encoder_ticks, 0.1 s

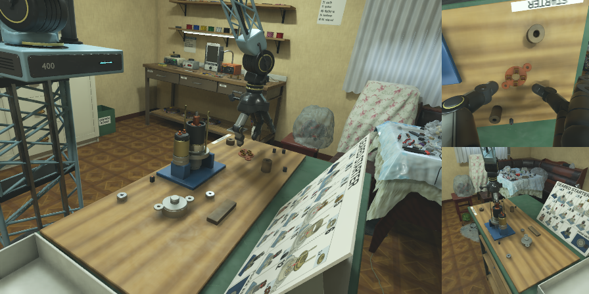R joints -16 52 20 100 -28 32 -22, 648 351 82, 0 2 -100, 27 96 2, 67, tips 0 -46 172, 30 122 159, 0 44 174, -30 125 156. Torso joints 628. Base. Camera 913 -564 426, -35 86 -38, 91 41 10
1870,2641,2276,3182,1726,2415,1801,67,0,-46,172,30,122,159,0,44,174,-30,125,156,628,0,0,2048

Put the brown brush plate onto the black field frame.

1860,2660,2267,3174,1718,2397,1808,66,0,-46,172,30,125,156,0,43,175,-30,125,156,628,0,0,2048
